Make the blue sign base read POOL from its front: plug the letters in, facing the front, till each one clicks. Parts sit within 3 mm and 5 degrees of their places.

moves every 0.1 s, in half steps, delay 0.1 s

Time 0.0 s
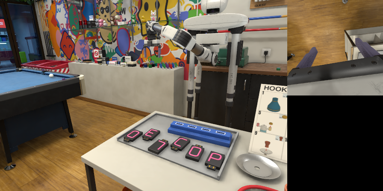C517 R514536607501600500586500450110e555501530

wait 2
B500498501
B501496503
B501494504
B501493505
B501491506
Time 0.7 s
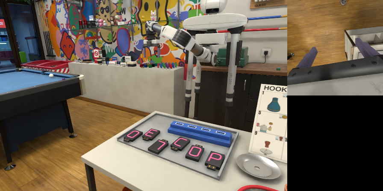C517 R512536607501600500587500450110e554501530

B502489508
B502487509
B503485511
B503483512
B503482513
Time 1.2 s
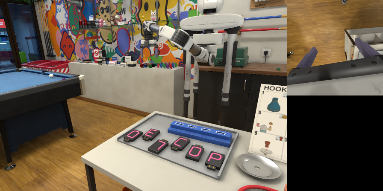C517 R507536604500600500589500454110e551501529

B503480513
B504478515
B504476516
B504475518
B505474519
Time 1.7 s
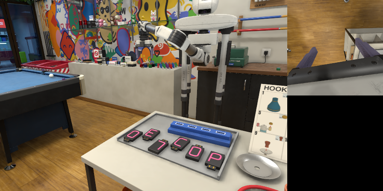C517 R497536600500600500591500459110e546501528

B505472520
B505471520
B505469521
B506468523
B506466524
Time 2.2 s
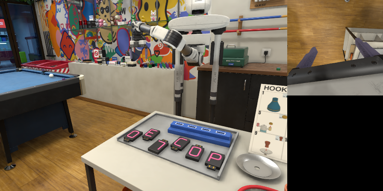C517 R487536595500600500594500465110e541501526

B506465524
B507463525
B507462526
B507462527
B507461528
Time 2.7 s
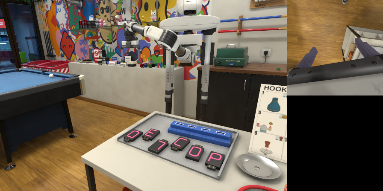C517 R472536586500600500597500474110e533501523

B508459529
B508458529
B508458530
B508457530
B508456531
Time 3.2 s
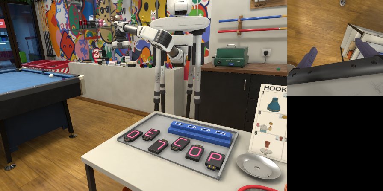C517 R458536575500600500599500485110e525501518

B508455531
B508454532
B509454532
B509454533
B509454533
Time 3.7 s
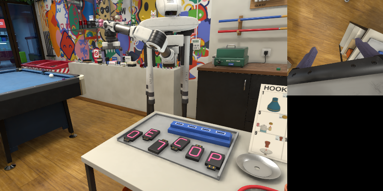C517 R441536559500600501600500498110e515501511

B509453533
B509452533
B509452533
B509452533
B509453533
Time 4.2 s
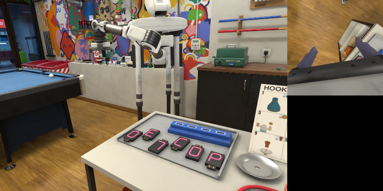C517 R429536544500600501600500509110e508501505

B509453534
B509453534
B508452533
B508453533
B509453533
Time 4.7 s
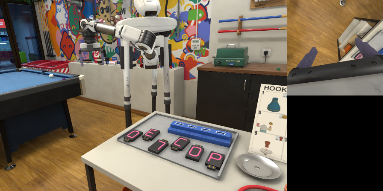C517 R418536526500600501598500521110e501501497

B509454532
B509454532
B508454532
B508455532
B508456531
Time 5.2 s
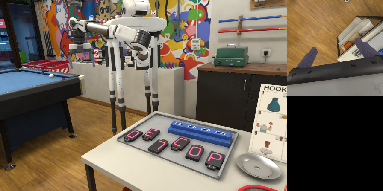C517 R409536507500600501595500533110e495501488

B508457530
B508457529
B508458529
B508459529
B507461528
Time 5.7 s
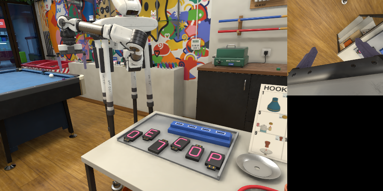C517 R403536489500600501590500543110e490501479

B507462527
B507463526
B507463525
B506465525
B506466524
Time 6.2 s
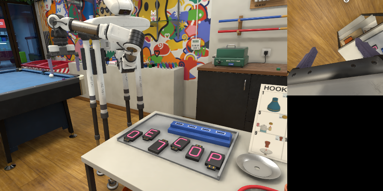C517 R399536470500600501585500552110e486501470

B506468523
B505469522
B505470521
B505471519
B505473518
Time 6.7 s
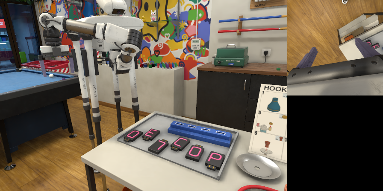C517 R397536458500600501581500558110e485501464

B504475517
B504477517
B504479516
B503480514
B503481512
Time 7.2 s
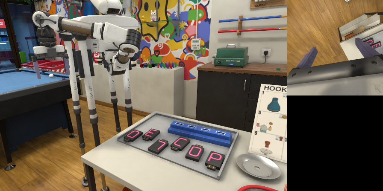C517 R397536447500600501577500563110e484501459

B503483511
B503485511
B502487510
B502489508
B501491506
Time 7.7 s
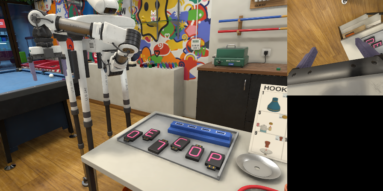C517 R397536440500600501575500566110e483501455

B501493505
B501494504
B501496503
hold
hold
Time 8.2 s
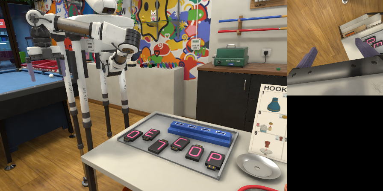C517 R397536437500600501574500567110e483501453

R500500500500500500494
R496500498502496502500
R494502497504490504487
R490504495505480507500
R491506493509472509492
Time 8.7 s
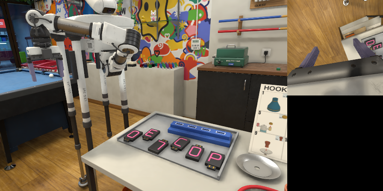C517 R396536437497600503568500573097e483502453

R491512491511468513500
R497516490509466515494
R505520492509464517500
R513524493509464517494
R521528492507464517500
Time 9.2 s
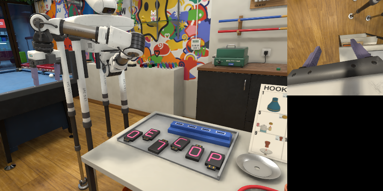C517 R396541435482598509542500591079e490506454

R527532490505464516493
R535534493505464516500
R545538494505464516494
R553540495502464518500
R559542495500466518495
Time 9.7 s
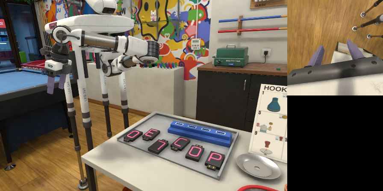C517 R404549433467594505513500599066e504513461

R569544496498466518500
R574546499498464518500
R582546501498464518500
R586548502499464516500
R592548504497464516500
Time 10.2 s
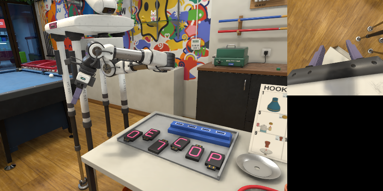C517 R426562432451587489477500597061e529531487

R596548509495464516500
R599548513493466515500
R599548515493466515500
R599548517491464513500
R599548519491464513500
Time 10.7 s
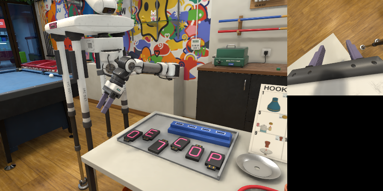C517 R449574434446578469450500586061e538546516

R594544523491464513500
R590544522489464513500
R586544526489466511500
R582544529489470509500
R573550539493476505500
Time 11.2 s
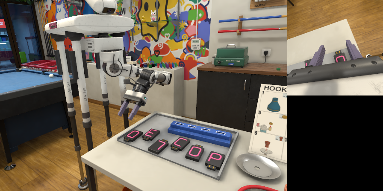C517 R473585440451567444425500566061e531564553

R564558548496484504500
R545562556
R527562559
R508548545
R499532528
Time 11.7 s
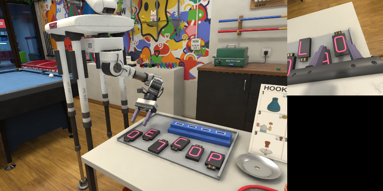C517 R486601454455564437419500558061e512575581

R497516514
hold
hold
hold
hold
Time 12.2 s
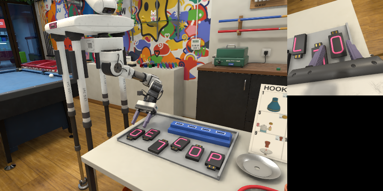C517 R486603455455564438419500558061e511575582

hold
hold
R528504501509496489500
R554510499516492479500e533462485
R556514499516492477500e532466481
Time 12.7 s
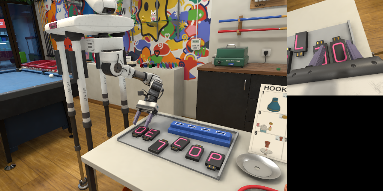C517 R489604455460569440418502557061e512573582

R544514500514494483500
R524516500509496491500
R508516501
R500520500
R500520500
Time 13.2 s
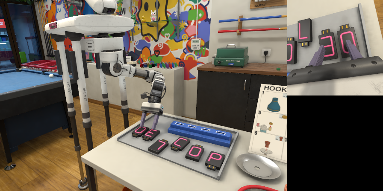C517 R497609455470577444416506554061e517569578

R500512500
hold
R496504504
R489502507500500498500
hold
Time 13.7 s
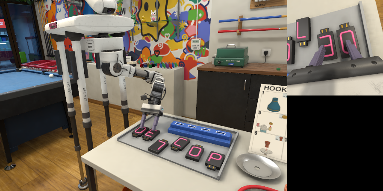C517 R496610455470577444416506554061e517569579

R496500502
R500486500
R498474502
R490474517
R483484533
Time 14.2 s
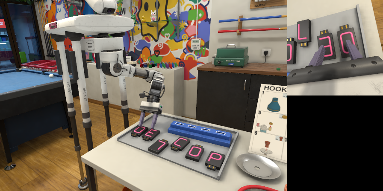C517 R495606457470577444416507554061e517568579

R480494542503500506500
R478502540507500513500
R486504525507500511500
hold
hold
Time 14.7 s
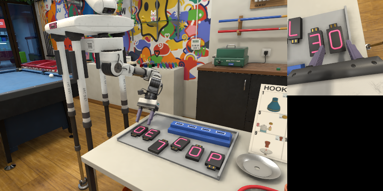C517 R491606465466578447416499554061e512565587

hold
R500516502
R502534502e487520507
R500538502e486524503
R500530500
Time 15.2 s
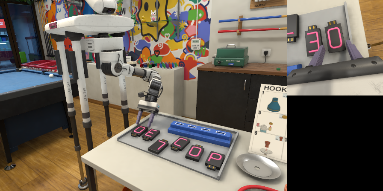C517 R491610465466578447416499554061e511567587

R500518500
hold
hold
R500498500500500500481
hold
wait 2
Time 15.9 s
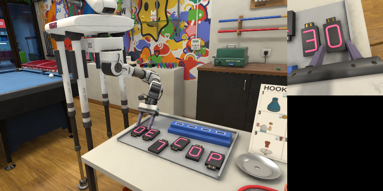C517 R491613465466578447416499554061e510569587

hold
hold
R500498500
R500486500
R500472500
R500462500
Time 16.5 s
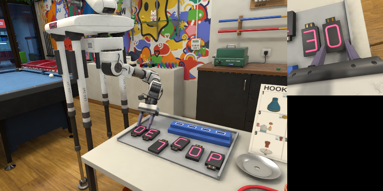C517 R491612465466578447416499554053e510568587

R500458500
R500472500
hold
R500498500
hold
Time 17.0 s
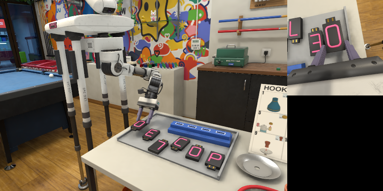C517 R491604465466578447416499554053e512565587

hold
R500500500500496502500
R500500498503492506500
R502498498507486513500
R506498499511478517500
R510496499512474519500
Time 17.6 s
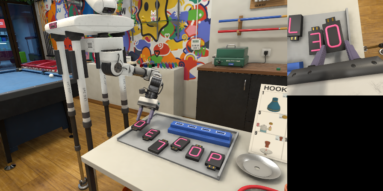C517 R492604465465578448411490545053e512565587

R512494497512472521500
R516492495514470523500
R521492494514470523500
R523490494514472523500
R527488492514472523500e511498489
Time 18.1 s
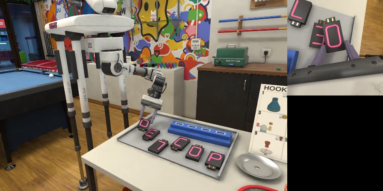C517 R496602464462577448407466517053e514563585

R531486491514470523500
R533486489512470523500
R535486489512470521500
R537484489514470521500
R539482489514470523500
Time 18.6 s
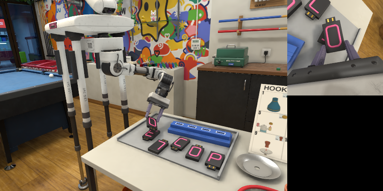C517 R505598461461576448416447487053e518560582

R541482488514472523500
R543484486514472523500
R545482486514470523500
R547482486512470521500
R549480486512470521500
